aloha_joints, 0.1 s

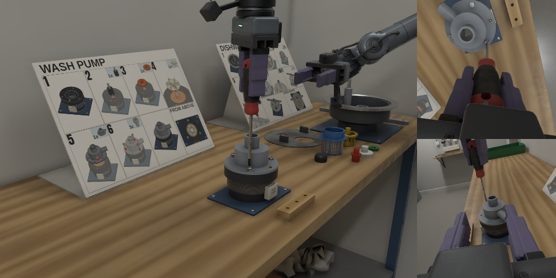R joints 54 71 -88 103 -6 56 51, 415 -186 217, 0 100 -6, 100 0 0, 46. L joints 112 22 -111 117 -70 13 61, 399 80 238, 0 0 -100, -85 53 0, 33. Torso joints 586. Base. Camera -4 689 374, 61 -73 -31, -77 -64 0
[1.955, 0.390, -1.935, 2.043, -1.227, 0.220, 1.063, 0.35, 0.936, 1.244, -1.537, 1.799, -0.099, 0.979, 0.886, 0.49, 0.586, 0.000, 0.000, 0.000]

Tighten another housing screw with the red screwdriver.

[1.948, 0.392, -1.926, 2.042, -1.236, 0.220, 1.558, 0.00, 0.935, 1.244, -1.537, 1.799, -0.099, 0.979, 0.886, 0.49, 0.586, 0.000, 0.000, 0.000]
